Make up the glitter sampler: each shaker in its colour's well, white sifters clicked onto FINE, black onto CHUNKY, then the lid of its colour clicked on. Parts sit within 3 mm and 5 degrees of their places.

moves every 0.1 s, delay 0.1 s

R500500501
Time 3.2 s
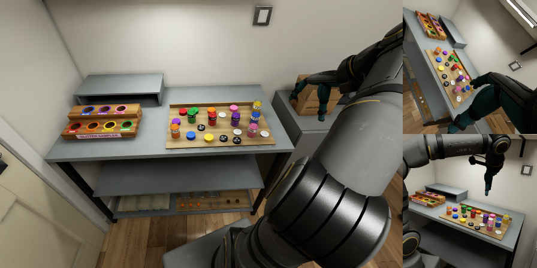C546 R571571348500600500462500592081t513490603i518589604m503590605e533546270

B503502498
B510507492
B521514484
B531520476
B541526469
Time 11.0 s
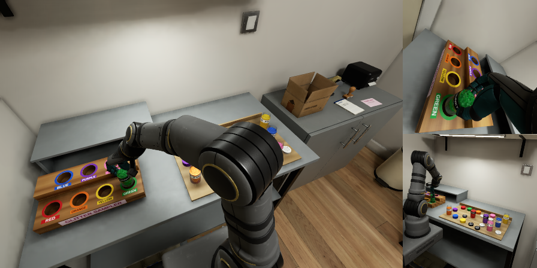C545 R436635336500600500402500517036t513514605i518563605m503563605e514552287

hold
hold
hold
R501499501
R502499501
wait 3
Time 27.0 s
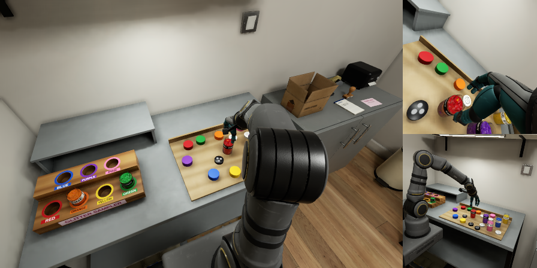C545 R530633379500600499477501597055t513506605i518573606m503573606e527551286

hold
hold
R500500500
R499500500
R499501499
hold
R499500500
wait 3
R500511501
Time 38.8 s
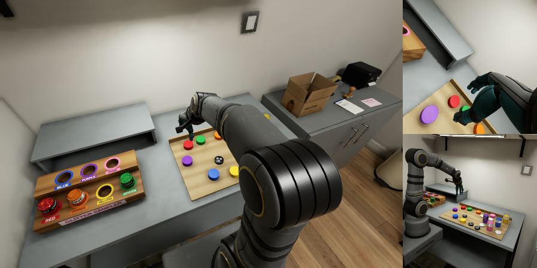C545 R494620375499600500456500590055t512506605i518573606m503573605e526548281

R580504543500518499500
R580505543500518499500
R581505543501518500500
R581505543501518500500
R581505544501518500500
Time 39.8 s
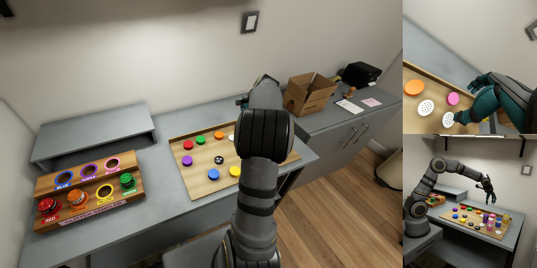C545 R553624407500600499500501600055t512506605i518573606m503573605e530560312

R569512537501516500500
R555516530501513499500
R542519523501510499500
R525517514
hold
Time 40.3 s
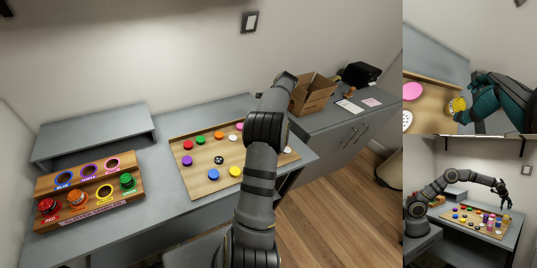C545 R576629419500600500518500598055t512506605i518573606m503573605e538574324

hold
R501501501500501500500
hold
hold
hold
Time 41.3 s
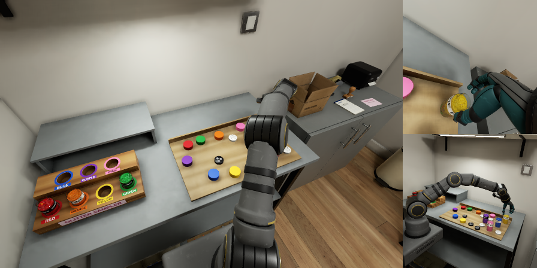C545 R577637421500600500520500598055t512506605i518573606m503573605e539576326

R500517500t500502500i500498500m500497500
Rt500508500i500493500m500492500
Rt500511500i500489500m500488500
Rt500511500i500489500m500488500
Rt500510500i500488500m500487500
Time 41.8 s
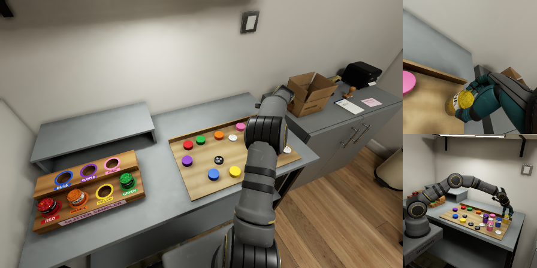C545 R578642420500600500520500598038t513513605i518564606m503563606e539577327

Rt500502499i500498499m500499499
R499498499t501509498i500496499m501498498
R495488497500499500500t501517497i500494498m501497498
R488476493500497500500t501518496i499491498m500495498
R470471483500492500500t501518496i499489497m500493498
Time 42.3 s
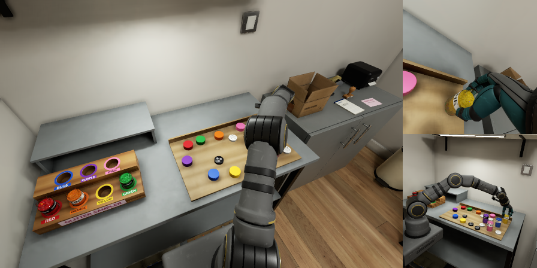C545 R576640420500600500520500598036t513514604i518563605m503563605e538576326

R451473472500487500500i499489498m500492498e477460469
R434479463500483500500t501517497
R425484457500480500500
R421487454500479500500
R419489453500478500500
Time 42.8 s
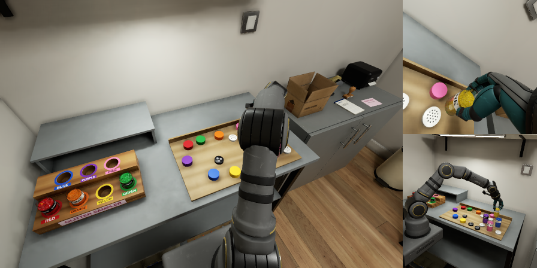C545 R556633407500600501501499600036t513514604i518562605m503562605e530562311

R417490452499478500500
R417490452499478500500
R418490453499478500500
R418489453499478501500
R418489453499478501500
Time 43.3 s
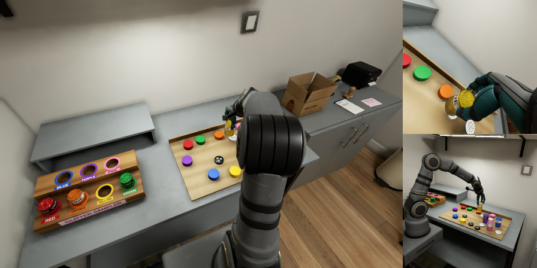C545 R526630390501600501474500596036t513514604i518562605m503562605e526553293

R418489453499478501500
R418489453499478500500
R419490453500478500500
R419490454500478500500
R419490454500478500500
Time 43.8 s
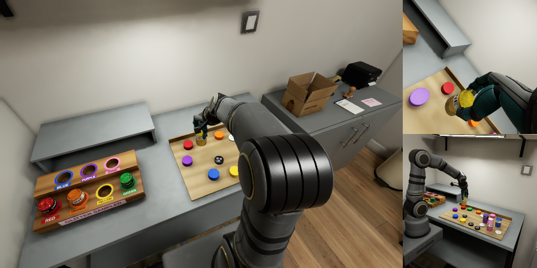C545 R495626372500600501448500585036t513514604i518562605m503562605e526550280

R419489454499478500500
R419489453499478500500
R420489453499478501500
R419489453499479501500
R420489454500479501500
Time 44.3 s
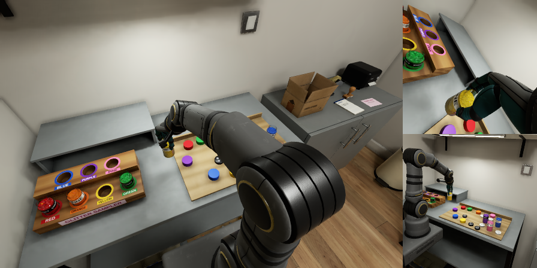C545 R465622355500600500426500568036t513514604i518562605m503562605e524550276

R419489454500479500500
R419489454500478500500
R419491454500478500500
R420495454499478501500
R423502455499479501500
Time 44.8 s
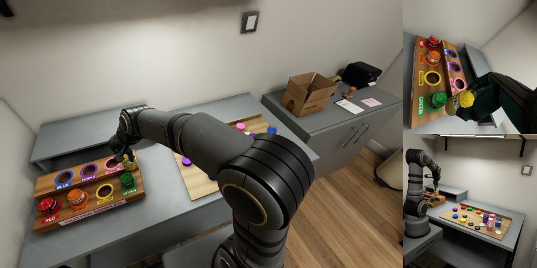C545 R435619338501600500411501545036t513514604i518562605m503562605e518551281

R437520464499480501500
R455537474500482501500
R475546485500485501500
R489544494500489501500
R497532498
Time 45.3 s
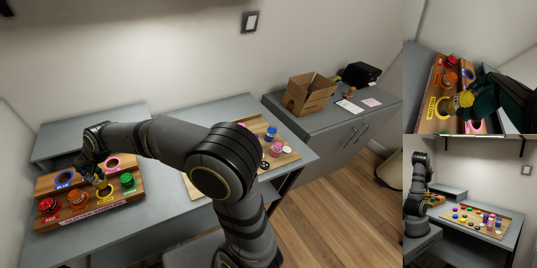C545 R418630328500600500403500524036t513514604i518562605m503562605e509555290

hold
hold
hold
hold
hold
R501501501
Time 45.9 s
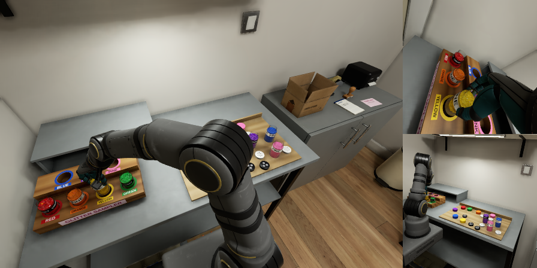C545 R417635328500600500402500521036t513514604i518562605m503562605e507556292

R502504501500499500500
R502509500
R502513500
R501515500
R500515500
R500513500
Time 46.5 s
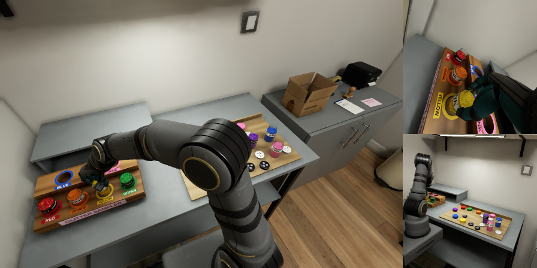C545 R418638328500600500402500520036t513514604i518562605m503562605e506556294

R500510501
R501507501
hold
hold
hold
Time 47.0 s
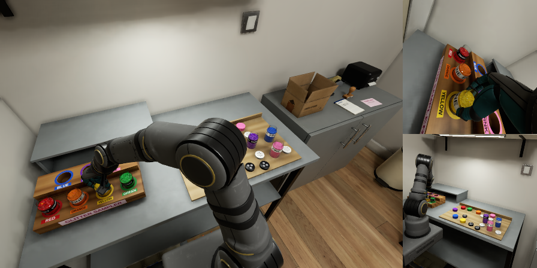C545 R418642328500600500402500520036t513514604i518562605m503562605e506557295

hold
Rt500513498i500492499m500495499
Rt500505500i500497500m500498500
Rt500499500i500501500m500501500
Rt500499500i500501500m500501500
Rt500498500i500502500m500502500
Rt500498500i500502500m500502500
Rt500496500i500505500m500505500
Rt500497500
Rt500499500
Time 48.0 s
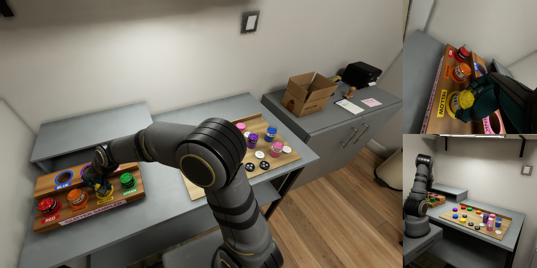C545 R418642328500600500402500520045t512510605i518567606m503567606e506557295

hold
R500497500t500498500i500502500m501503500
R501484500500502500500t500496500i500504500m501504500
R502467501500504500500
R510449505500509500500
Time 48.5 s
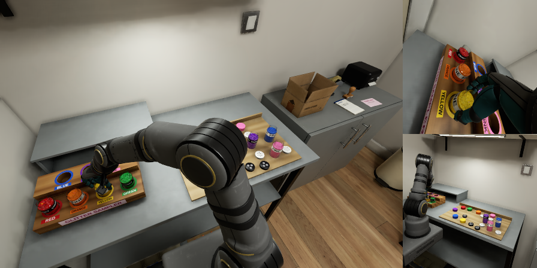C545 R418639328500600500402500522053t512506605i518572606m504572606e506556294

R521439510500514500500
R541445518500518500500
R558459524500520500500
R572476530500521500500
R579489534500521500500
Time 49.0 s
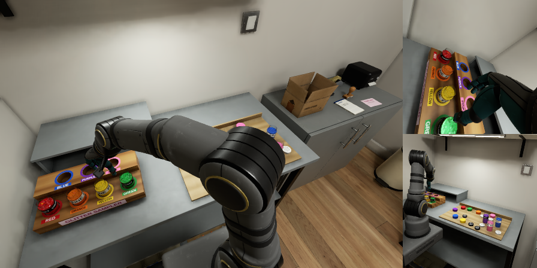C545 R432621334500600500409500541055t512505605i518573606m504573606e517551282

R581497535500521500500
R582502535500521500500
R582505535500522500500
R582506535499522499500
R583507535499522499500
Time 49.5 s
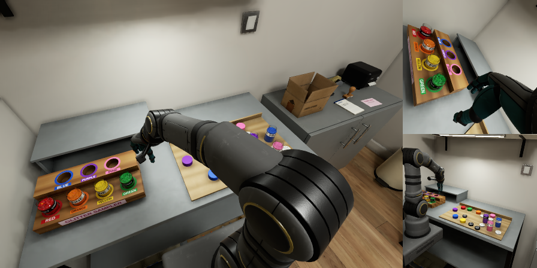C545 R462621347499600500424499564055t512505605i518573606m504573606e527550271

R583507535499521499500
R582507535500521500500
R582506535500521499500
R582506535500521499500
R582507535500522499500
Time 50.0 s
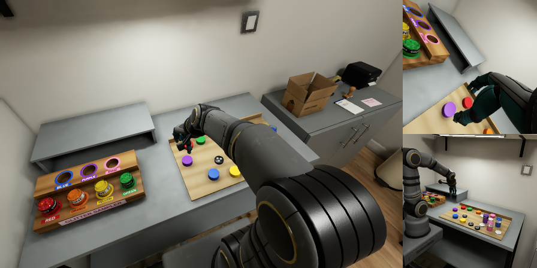C545 R492624360500600500444500583055t512505605i518573606m504573606e529550269

R582507535500522499500
R582507536500522500500
R582507536500521499500
R582507536500521500500
R582507535501521499500
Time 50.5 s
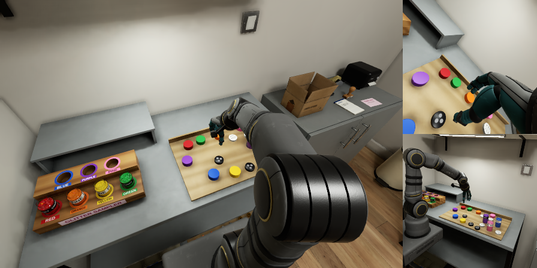C545 R522626373499600499468500595055t512505605i518573606m504573606e529550277

R581508534501521499500
R578509532501521499500
R571510530500519499500
R558513525500516499500
R544516519500512499500
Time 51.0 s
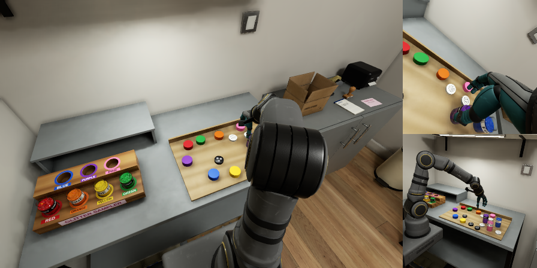C545 R550629384500600500493500600055t512505605i518573606m504573606e529552291

R528514512
hold
R506504503501502500500
hold
hold
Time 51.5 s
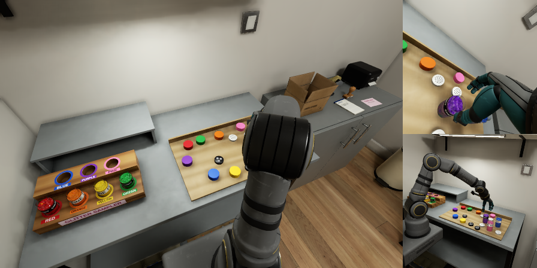C545 R557633387500600500500500600055t512505605i518573606m504573606e529554296

R500500500500500500500
R499501500
R499510500
R499521500
R500528500
R500528501
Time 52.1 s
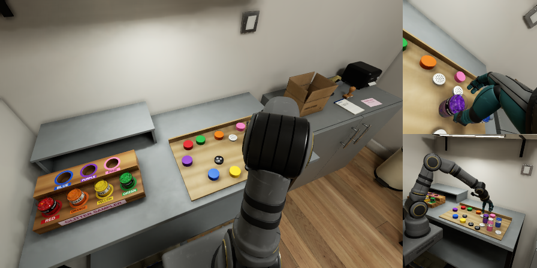C545 R557637387500600500500500600055t512505605i518573606m504573606e530555298

R500523501
R500517500t500502500i500498500m500497500
R500510500t500508500i500493500m500491500
Rt500511500i500489500m500488500
Rt500511500i500489500m500487500
